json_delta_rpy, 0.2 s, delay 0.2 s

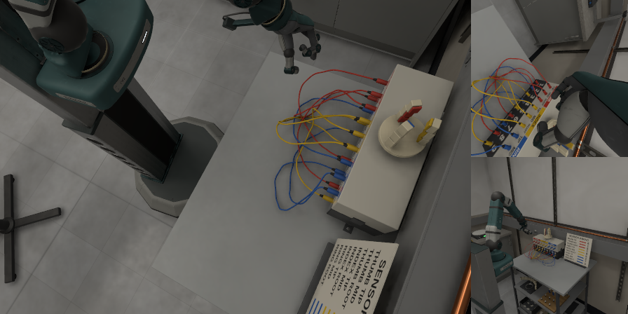R 575 103 322, 43 -47 -77, 38 87 -32, 33, tips 15 14 109, 16 80 111, 7 44 74. Base. Camera 642 -305 945, -22 25 -94, 94 33 -13

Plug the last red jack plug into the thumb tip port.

{"arm": {"position": {"x": -0.6, "y": -0.7, "z": 0.8}, "rotation": {"roll": -0.1, "pitch": 0.0, "yaw": -0.3}}}
